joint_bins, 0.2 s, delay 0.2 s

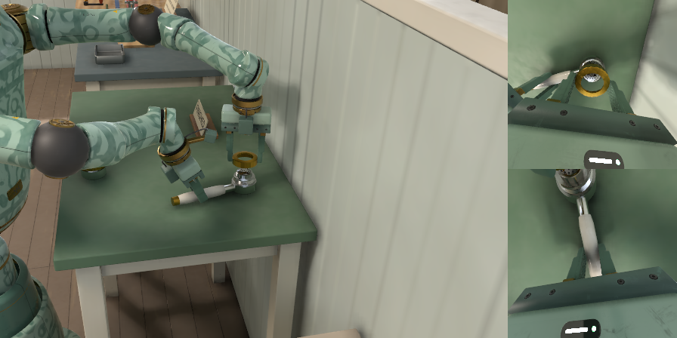R joints 90 -1 -102 75 85 -69 68, 540 109 878, 34 25 -91, 58 -81 -1, 23. L joints 104 16 -111 51 134 -94 155, 635 177 951, 0 1 -100, 100 9 0, 59. Torso joints 311. Camera 762 -934 1548, -8 87 -49, 99 12 5

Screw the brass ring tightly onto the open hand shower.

128 128 128 128 128 128 128 31 128 129 128 130 128 128 129 114 128
